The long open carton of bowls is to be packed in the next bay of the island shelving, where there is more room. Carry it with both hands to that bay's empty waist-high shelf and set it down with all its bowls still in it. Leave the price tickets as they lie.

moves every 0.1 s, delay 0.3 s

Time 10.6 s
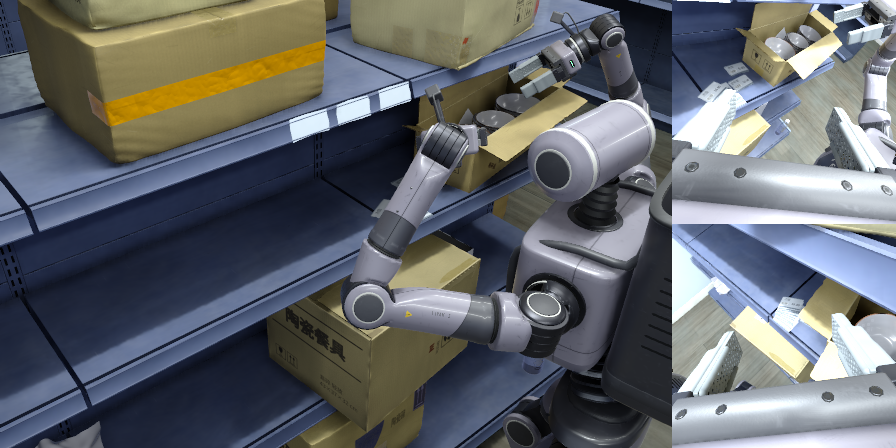C534 R603647622417555494496506600094e684678644 L558645549525539589596478483094e514684476

hold
R502501500 L500500500500501499500
R504502501499500501500 L501501500500503497500
R508504502497500502500 L503502499499506494500
R513507503495499503500 L504502499498508490500
R518511506493499503500 L505503499497512486500
R522513509491499504500 L507504499497516482500
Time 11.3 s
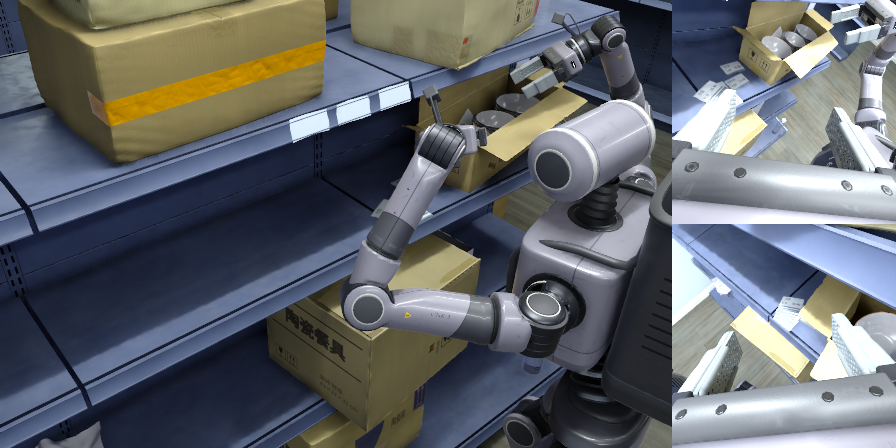C534 R604648622416554493496507600094e685679644 L559645549528539588595475480094e514685476

R525515511489499505500 L507504498497518478500
R527517513488499506500 L507504497497519475500
R528518515488499507500 L508503497497520473500
R527518517488499507500 L507501497496519473500
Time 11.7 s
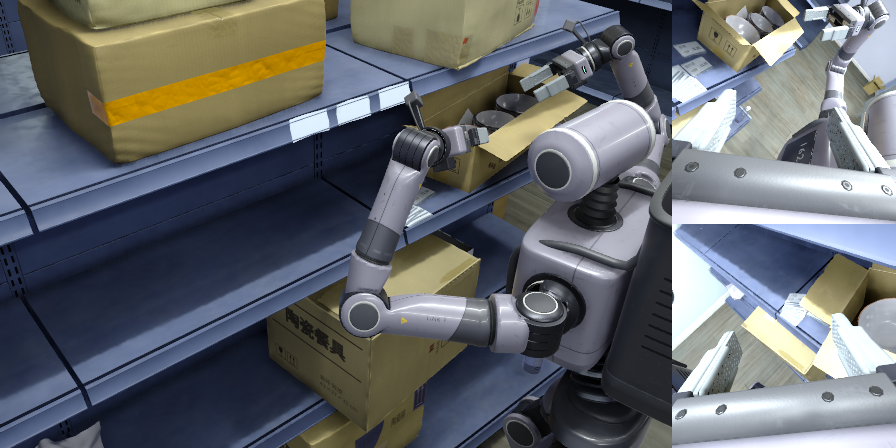C534 R614654625413547485494520598094e701689639 L561646548557531576578449462094e513695481

R526517518488499506500 L505500498496518472500
R527517518488499506500 L504499498497516471500
R527517519488500506500e521513473 L503498499497514470500
R526517519488501506468e516514478 L503497500497513470500e518541515
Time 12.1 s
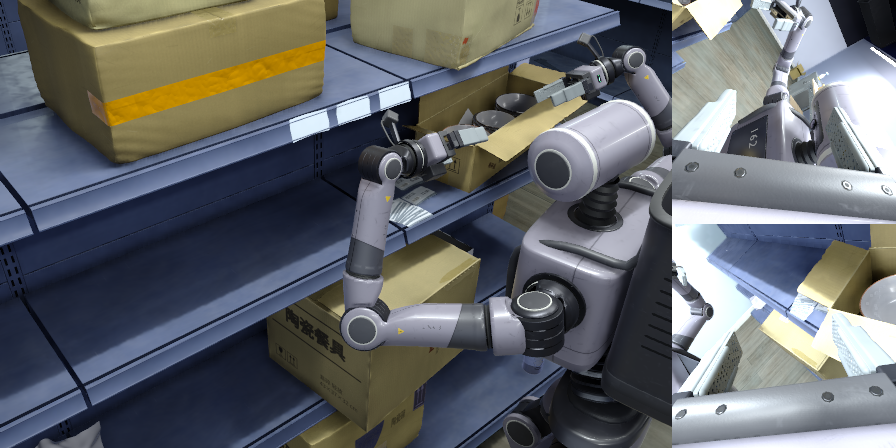C534 R626662632409534476490536593094e719696624 L564647546584505555538423449094e516710488

R526517520488501506500 L502497502496511469500
R526517521488501506500 L500496504495509468500
R526516521488502506500 L499496506495506468500
R525516522488502506500 L498498509494503468500
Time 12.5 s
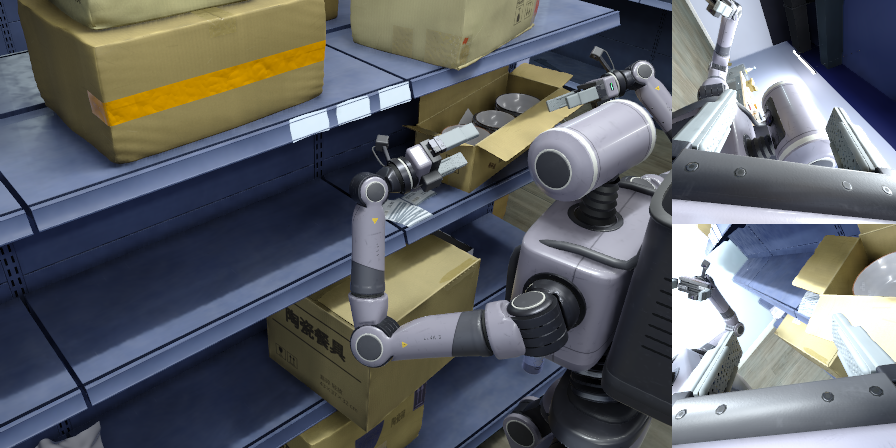C534 R637669641406521472486551585088e727702614 L565646547586468539490414451094e523728493

R525515523487503505500 L498499513493500469500
R524515524487504505500 L498501516492498471500
R524515525487505505500e502507494 L499504519491495474500
R524515526488506505500 L499508523489492477500
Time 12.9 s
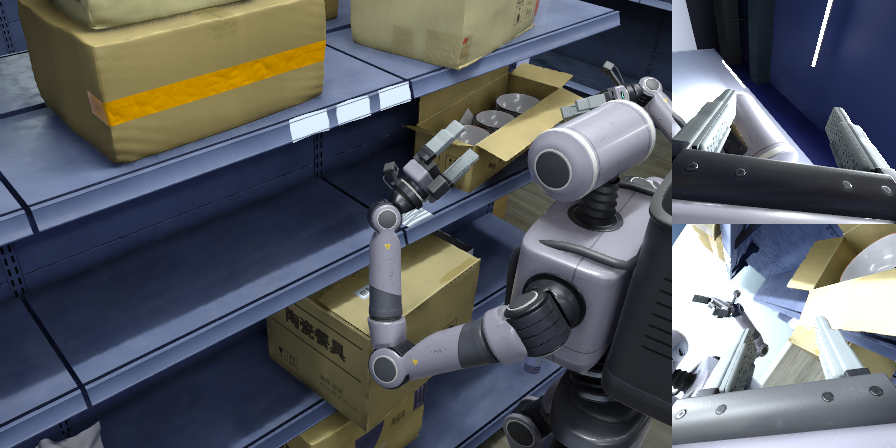C534 R648676650404507472483565574062e730705608 L564645550565435539448424460094e533743493

R523514528487507504500 L500512527488489482500
R522513529487508504500 L501517529487486487500
R521513531486510503500 L503522532486484493500
R521513532486511503500 L503527535484482499500
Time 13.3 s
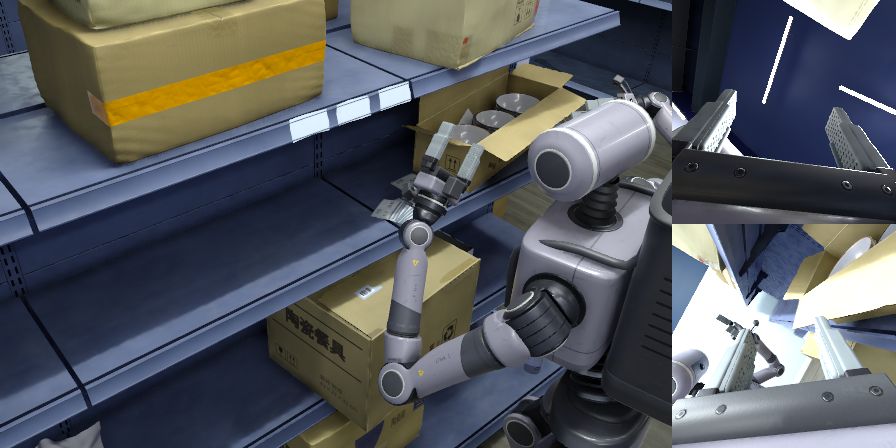C534 R659682661402495481483577562062e731707606 L564648560536425555429440464094e533746486

R520511533486512502500 L504531537482480504500
R519510535485514501500e500500500 L504535539480479508500
R517510535485515500500 L505538540479478512500
R516509535485516500500 L507540540479479515500
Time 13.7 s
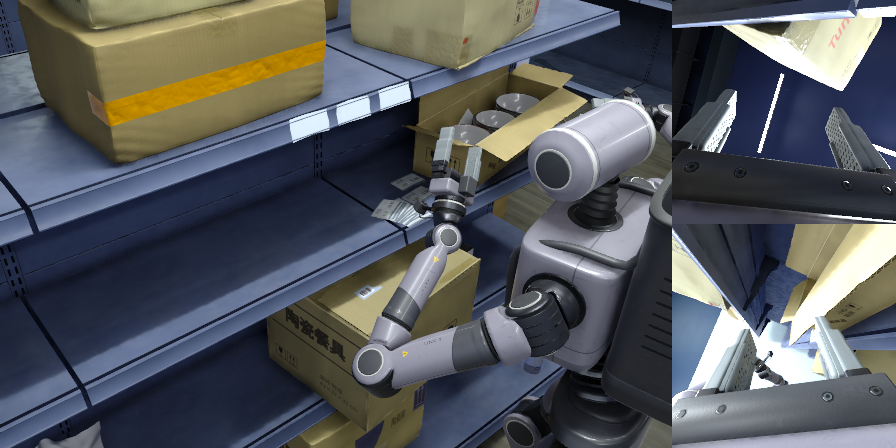C534 R668687675401488498488587547062e731706605 L566659575516439577436434461094e519724480

R516508535485516500500 L508540538478480517500
R516507534485517499500 L507539536478480517500e507464544
R515508531485516499500e501492499 L506537532479481517500e512467547
R514508527486514500500 L505534529481482515500e517475546
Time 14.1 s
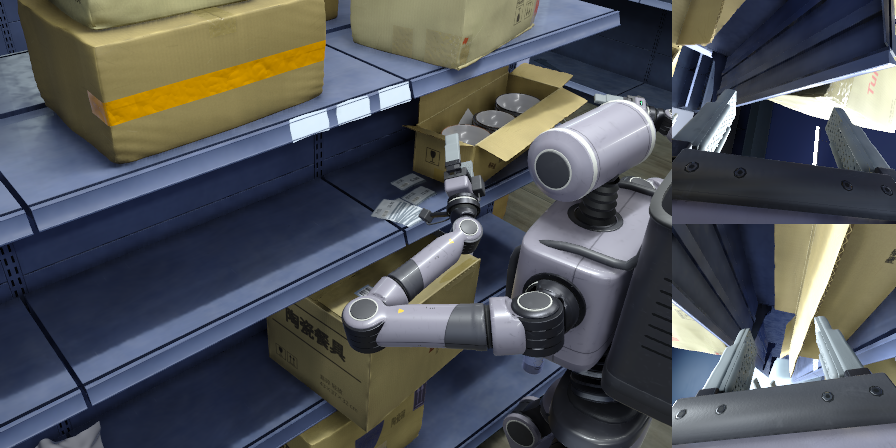C534 R674691688403489520496595530062e731705605 L569673590501463593460415467094e516710488

R512507523488512500500 L504529524483485513500
R511506519490510500500 L504522519486488510500
R508505513493507501500 L502515512490491507500
R505504508496504501500 L502510508494494504500
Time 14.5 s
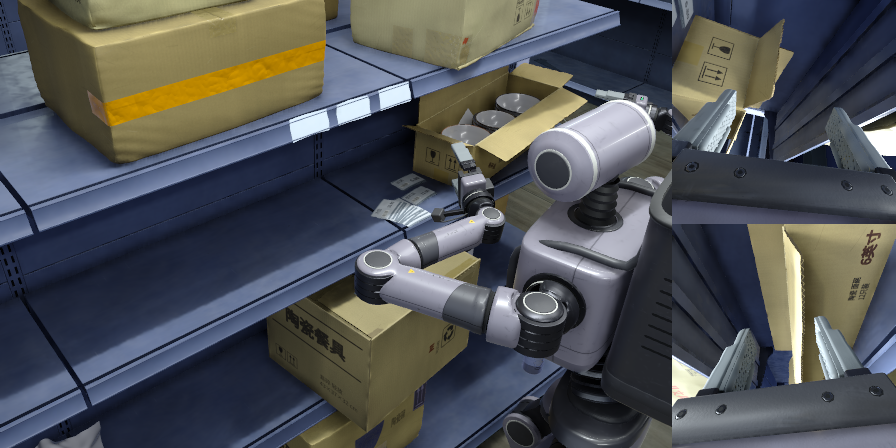C534 R681694701409496542500600510062e732702605 L572689603480489598489401487094e521697507

R503503504498502500500 L501505504497497502500
L500502501
hold
R500499500
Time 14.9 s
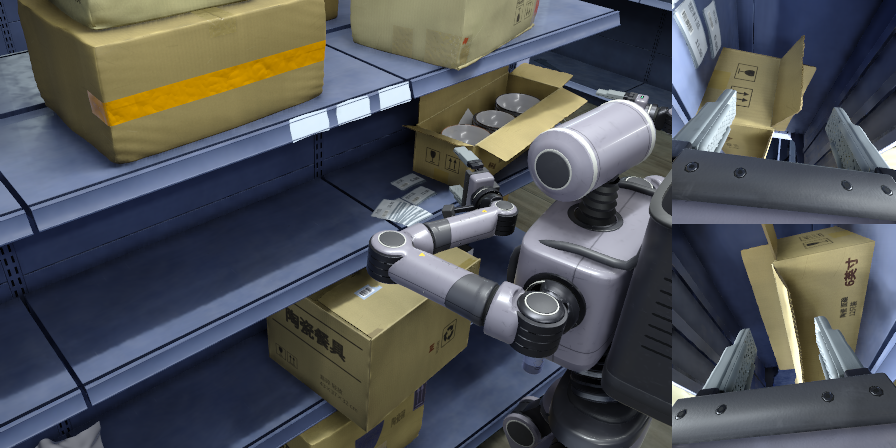C534 R684697706414500550500600500062e731700606 L573695608469500595500400500094e527693518

hold
R498500501
R494500503500500500496
R488500507
R481499511500500500492
R475498515
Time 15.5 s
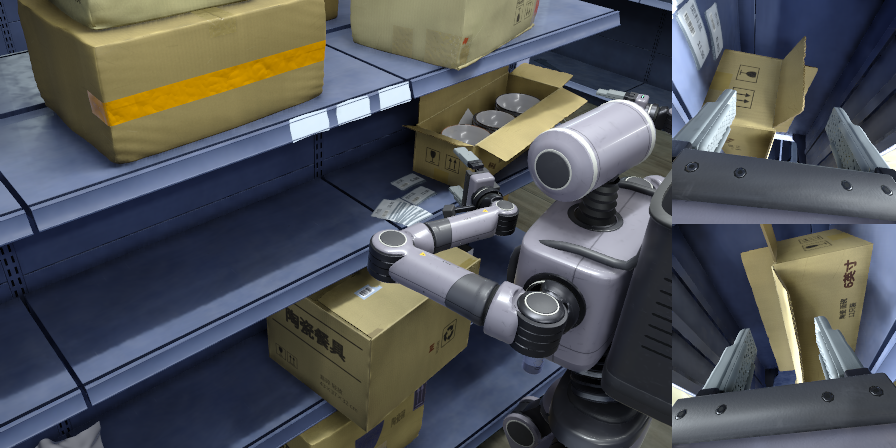C534 R683696707414500551500600500062e731699607 L573695608469500595500400500094e527693518

R471498517500500500489
R472498517
R474499516500500500475
R481499512
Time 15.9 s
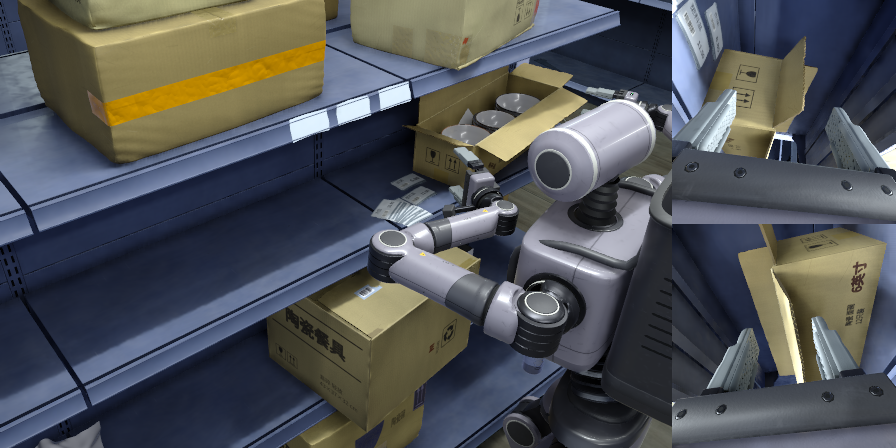C534 R675696712414500550500600500051e728699613 L573695608469500595500400500094e527693518

R487499508
R493499504
hold
hold
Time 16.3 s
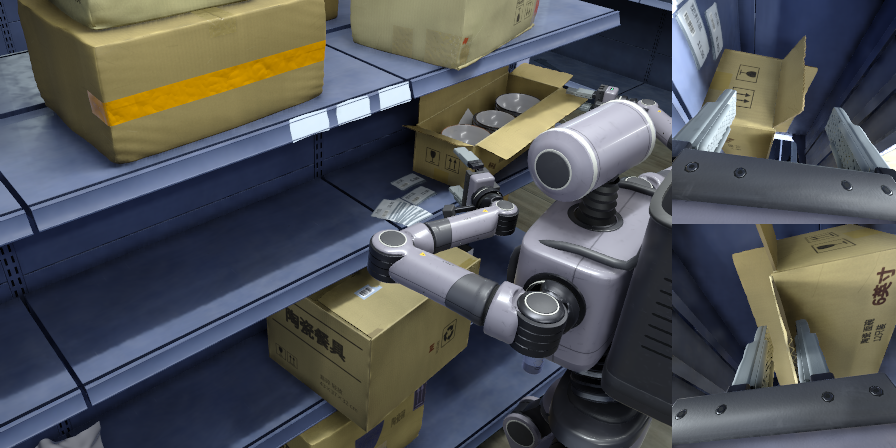C534 R665695717414500550500600500026e724698618 L573695608469500595500400500094e527693518

R500500500500500500474
hold
hold
hold
hold
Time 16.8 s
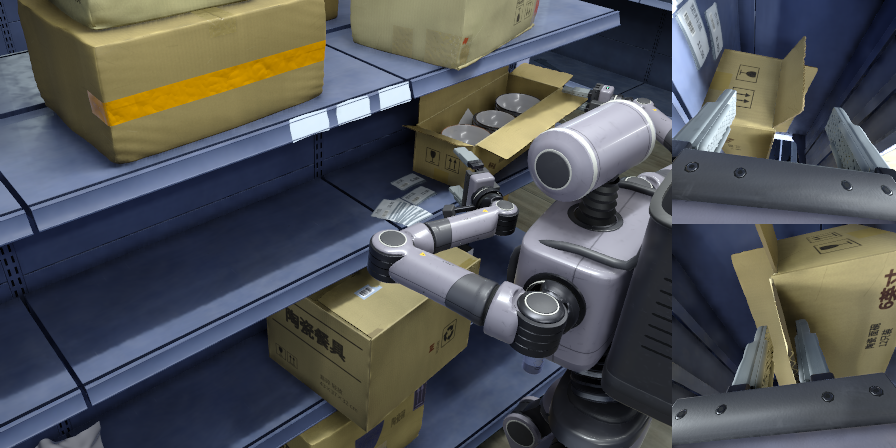C534 R664695718414500550500600500026e723698619 L573695608469500595500400500094e527693518

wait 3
R501501498499501500500
R502501496499502500500
R504501491499503500500
R506501486499505500500
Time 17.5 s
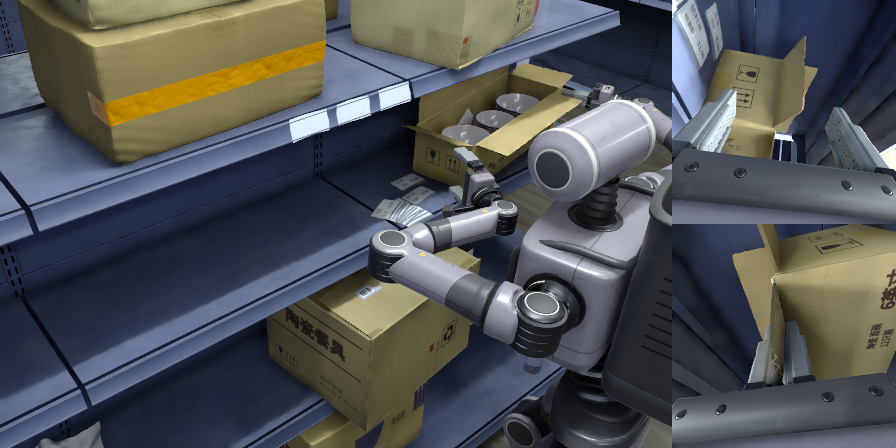C534 R664695718414499550500600501007e723698619 L573695608469500595500400500094e527693518

R508501481499507500500
R509501477499509499500
R511501475499510499500 L500500500
R512501473499511500500
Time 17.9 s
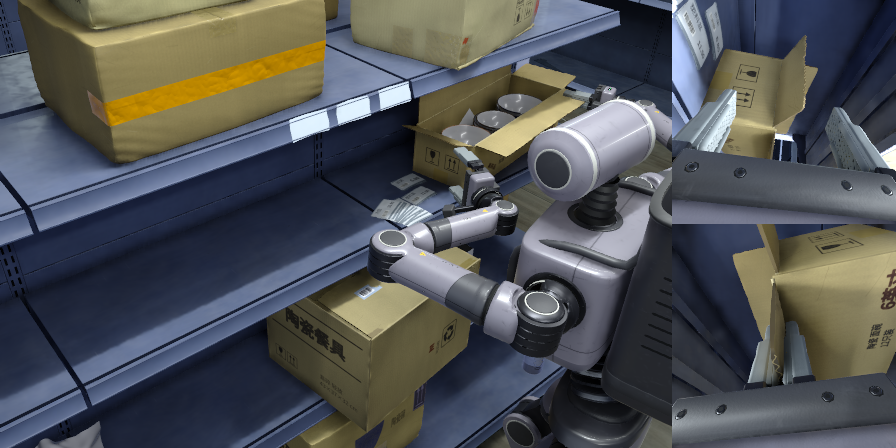C534 R665695715416499553499600501007e728698613 L573695608469500595500400500094e527693518

R512501475499511500500
R510501478499511500500
R509501482499510500500
R508501486499509500500
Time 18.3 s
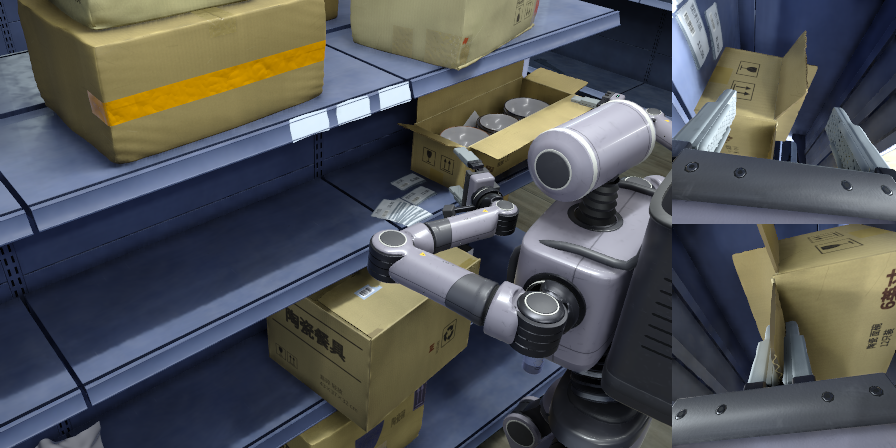C534 R668695705421499561500600501007e733698602 L573695608469500595500400500094e527693518

R506501491499508500500
R505501495499507500500
hold
hold
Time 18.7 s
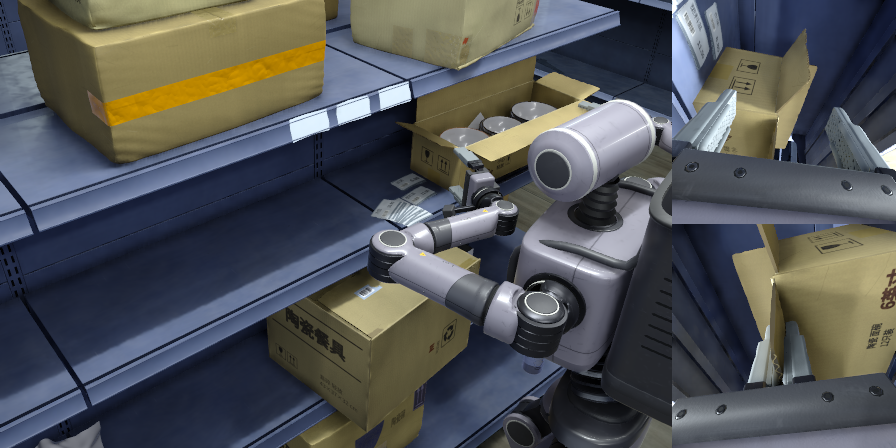C534 R671695696427499568500600501007e737698590 L573695608469500595500400500094e527693518

hold
R503501501499505500523
hold
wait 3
R500500500
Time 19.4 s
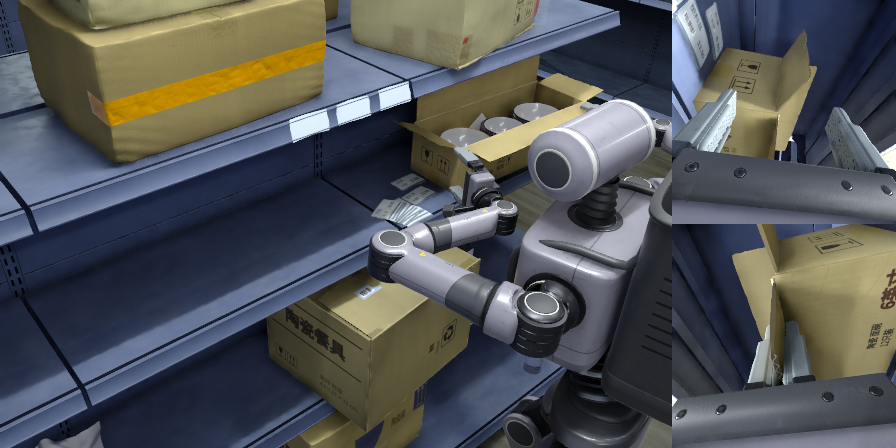C534 R671695695427499569500600501007e737698590 L573695608469500595500400500094e527693518

R502500502500502500521 L500500502500499500500
R506500504500500500500 L501501506
R514500509500498500503 L503502514500499500500
R523500514500495500500e497506512 L505502522500498500500
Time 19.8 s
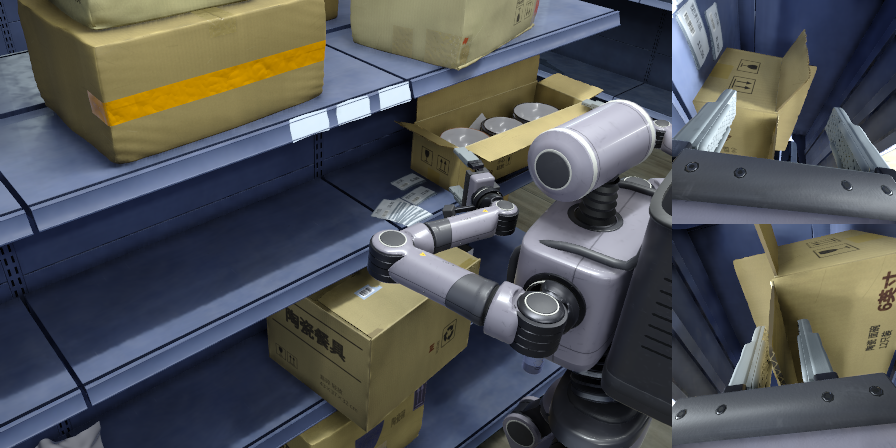C534 R672695696430500572500600500051e737697589 L573695608469500595500400500094e528693519

R529501519500493500504e495508519 L504502528500498500500
R531501523500493500500 L501503531500498500500
R523501525500494500500 L495503531500498500500
R510501526500495500500 L490502531e510499510
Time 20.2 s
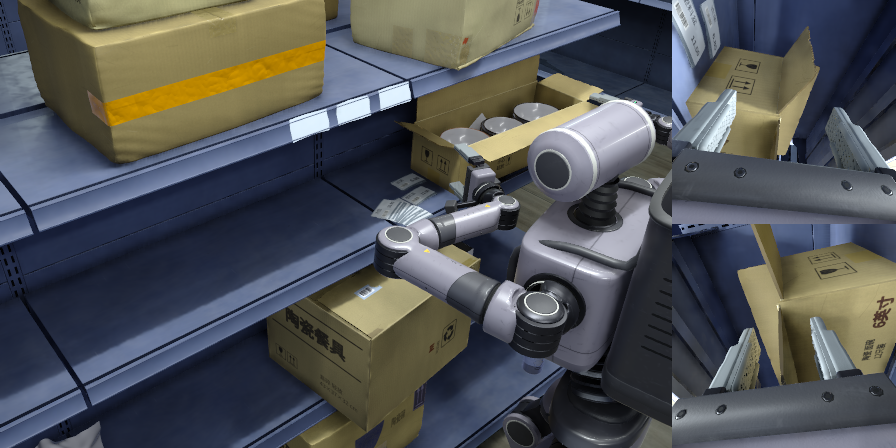C534 R679695700427500568500600500058e737698591 L574695615467500594500400500094e531693523

R496501526500497500500 L487501529e507499507
R483500527 L485501528e506498505
R476500527500500500500 L485501527
R475501526 L485500525
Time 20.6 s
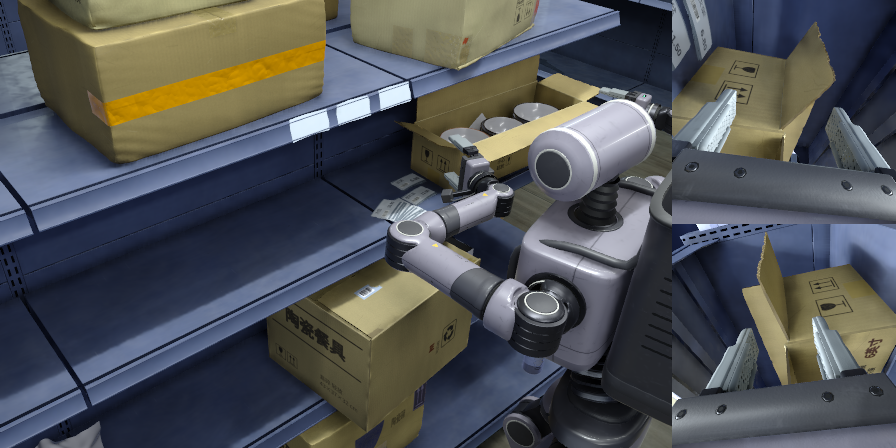C534 R686696712421500561500600500058e731699606 L571696630465500594500400500094e537694529

R478500523500500500497 L488499522500500500461
R482501518 L490501518
R486501514 L493501513500500500460
R491501509500501500470 L495500508
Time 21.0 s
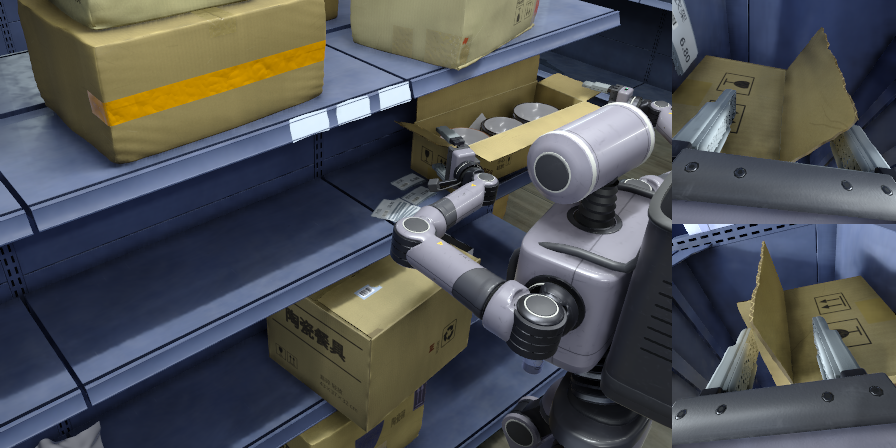C534 R677696722420500560500600500058e726700615 L565697640465500594500400500094e540694531

R496500504 L498500504500500500460
L499500502500500500472
hold
R500501501500500500474 L500502501500501500474
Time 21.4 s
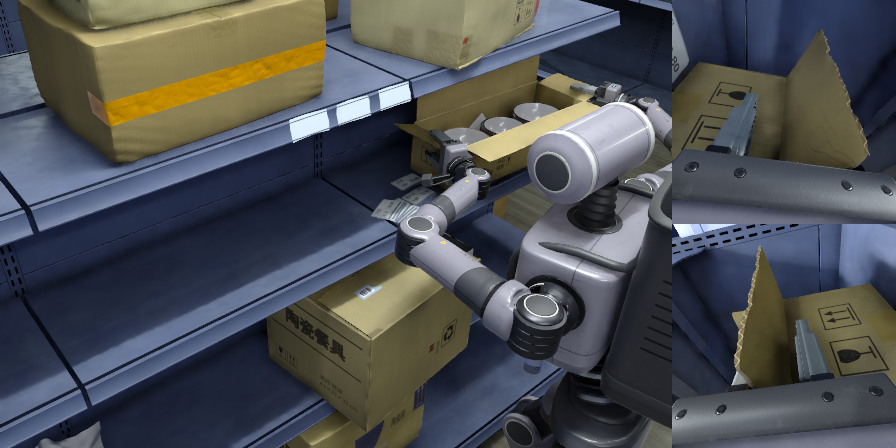C534 R672696727421500561500600500026e722699622 L563696645464500593500400500030e542695533

hold
hold
hold
hold
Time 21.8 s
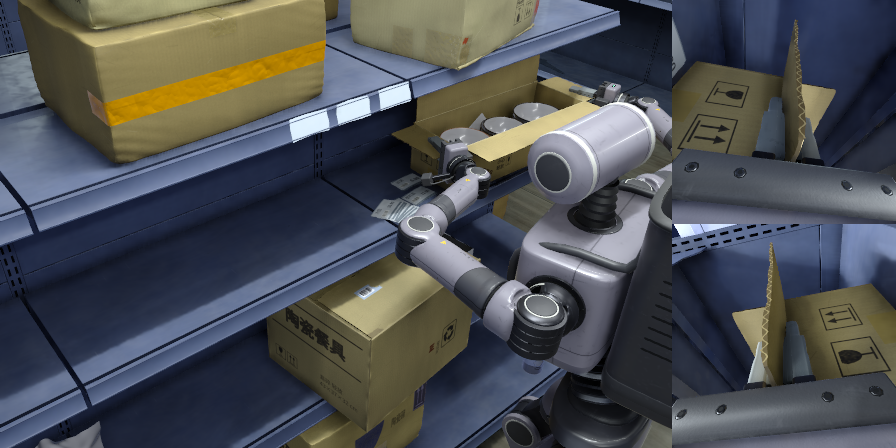C534 R672696727421500561500600500007e722699622 L563696645465500594499400499007e542695533

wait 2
R500499501 L500500501
R500496501501500501500 L500497501500500502500
R500492501 L500492501501500502500
R500487501502500502500 L500487501503500502500
R500480500503500504500 L500480500504500502500
R500475497 L500475497505500502500
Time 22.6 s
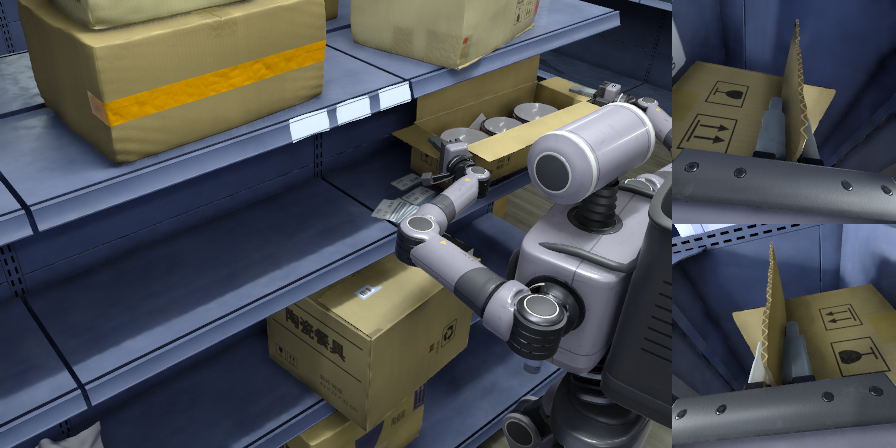C534 R672696727421500561500600501007e722699622 L563696645465500594500400500007e542694533

R500474496502500504500 L500475497505500501500
R500479498 L500479498
R499484498 L500484498504500500500
R500488498 L500489498
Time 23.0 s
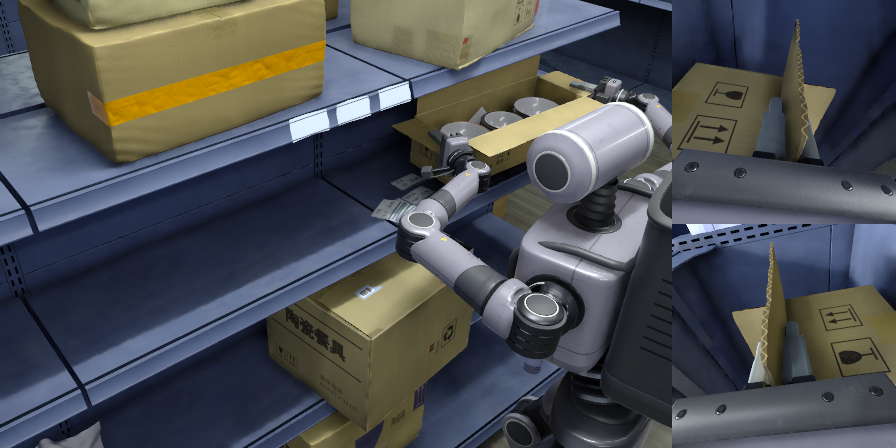C534 R672690728421497561499600503007e721698622 L563690646465498594502400498007e542691533

L500493498
L501494498
L501496498504500500500
hold
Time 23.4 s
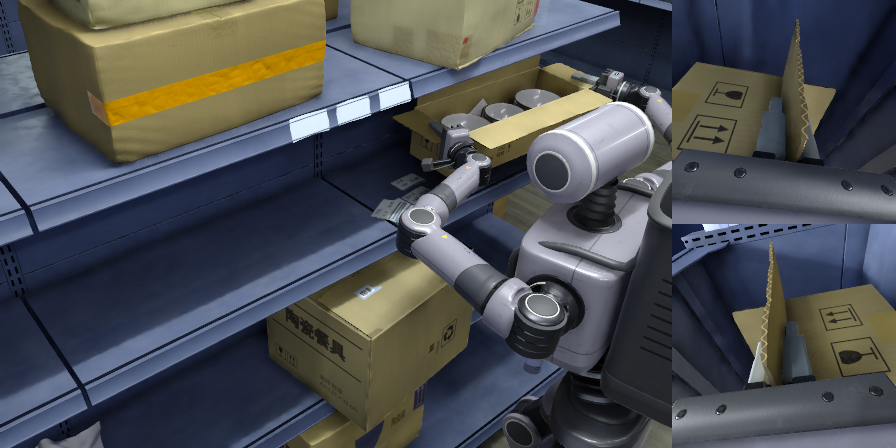C534 R672686728421496561498600504007e721697622 L562686646465496593503400497007e542690533

hold
hold
hold
R500495497 L500495497
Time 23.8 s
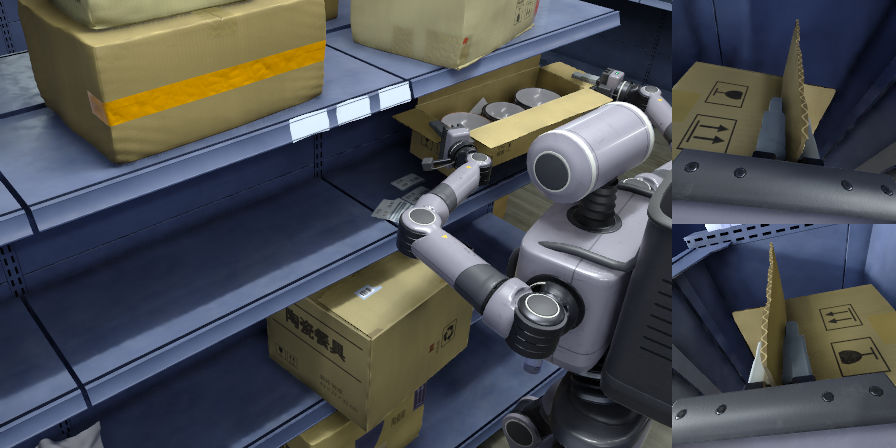C534 R672685728421496561498600504007e721697622 L563685646465496593502400496007e542690533

R500494495 L500494496
hold
L501494497
R500496498500499502500
hold
R499495497
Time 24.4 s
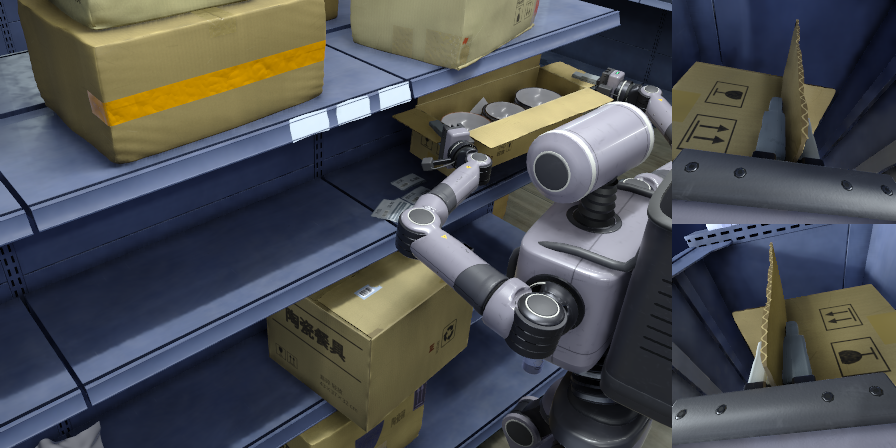C534 R672685727421496561498600504007e722697622 L562685645465496594502400496007e542690533

R497496496 L498497496
R495497494 L495498495
R491499491 L491499492
R486499488499500501500 L487499489e488498489
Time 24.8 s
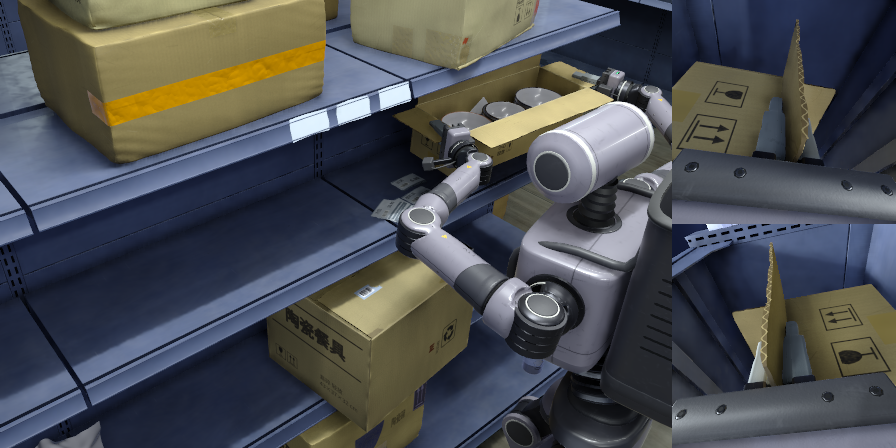C534 R672685727421495561497600504007e722697622 L563685645465496593503400496007e542690533

R480500485 L482500485502500500500e485497486
R476500482499499501500 L478500481502500500500e482501483
R471501478 L473501478e477506476
R467499475 L468499475e475504471
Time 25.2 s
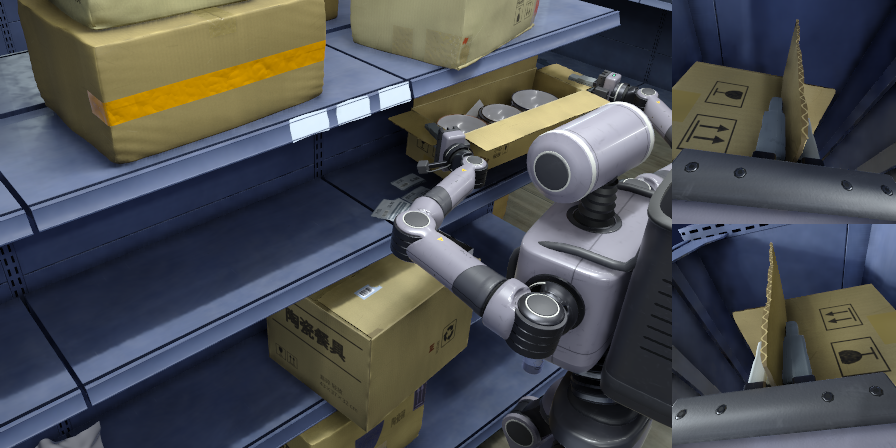C534 R668686725421496561498600504007e723697620 L559686643465496593502400496007e539690530

R462498472499499501500 L463497471e475502467
R458497470 L460496469e475504463
R456497468 L458495467503500500500e476506459
R456495467 L457494466e479506458
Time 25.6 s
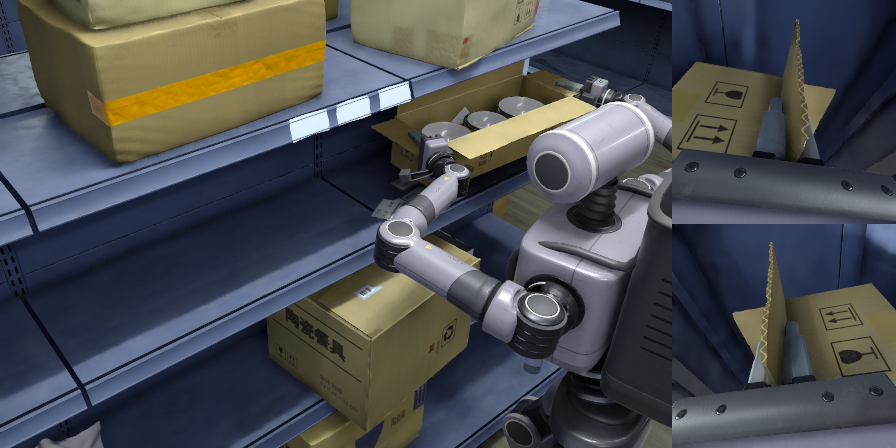C534 R654687715421496561498600503007e727697615 L545688633465497593502400497007e527689517

R456496466 L458495465e482505456
R456496467 L459495465e486503457
R456496468 L458494465e489505458
R456495468 L458494465e492507460
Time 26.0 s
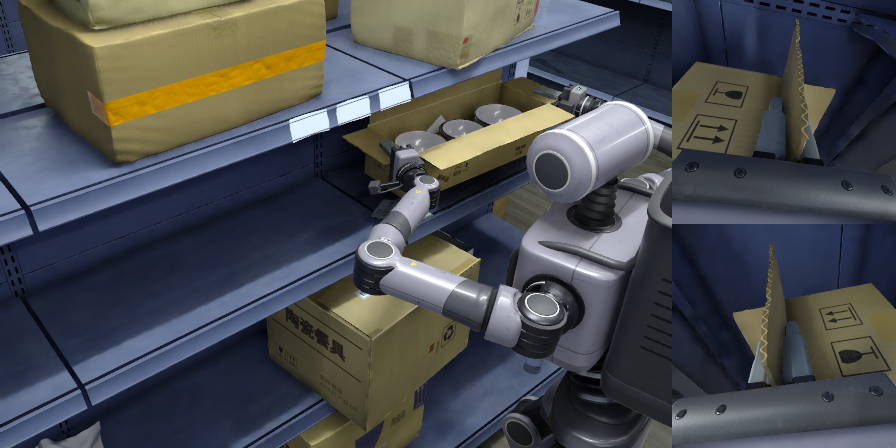C534 R637688704421497561498600502007e727694614 L528688622464497593502400498007e519690503

R456495467500499501500 L459494465503500500500e495507461
R456495468e480491522 L459495465e497506462
R456495468e476500526 L459494465e498505464
R456494468 L460493464e501504466
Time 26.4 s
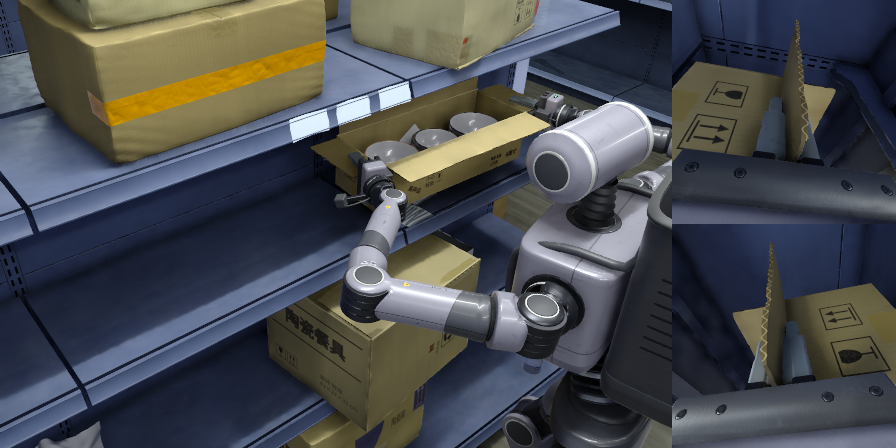C534 R618688690420497560498600503007e724689618 L509688608464497593502400498007e514690485

R457495468500499502500 L461495464503500501500e502507470
R456494469500498502500 L461493465503500501500e503507472
R455493470 L460492465e503508477
R454494469 L460494464503499500500e504506478
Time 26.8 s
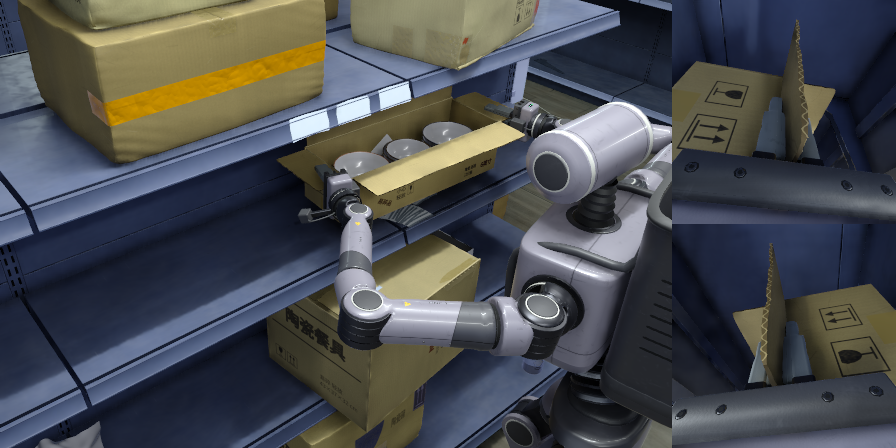C534 R596688674420498560499600502007e710693633 L488689591463498593501400498007e514691466

R455494470500498501500 L461494463e504507481
R455493470501498502500 L462492463504499501500
R454494471501497502500 L462492462504499501500
R453494472500497502500 L462494462504498500500
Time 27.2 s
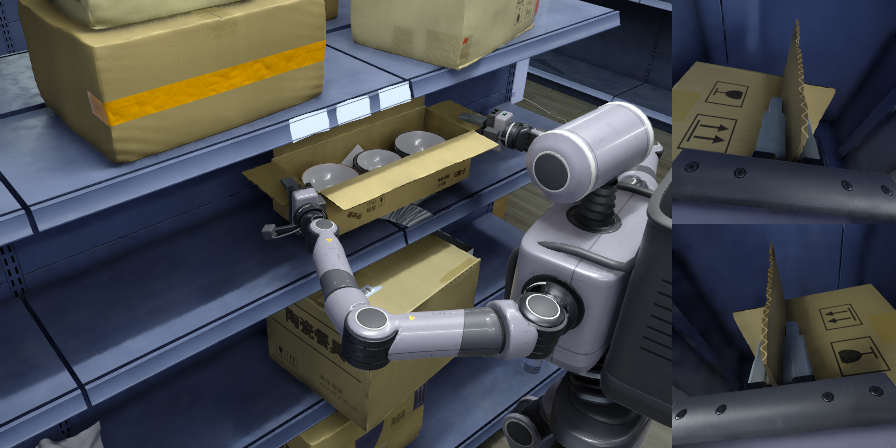C534 R576688661419498559499600502007e687708645 L469689576461498592501400498007e516690456

R453493472500497502500 L463493460503498500500
R453493471500496502500 L464492459503498500500
R453493472500496502500 L465492459504498500500
R453493473500496502500 L466493459504497501500
